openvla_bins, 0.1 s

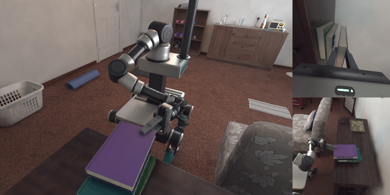R -12 146 644, -64 39 -67, 5 -84 -54, 32. Camera 1267, 6 -85 -53

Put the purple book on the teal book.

128 128 128 128 128 128 44
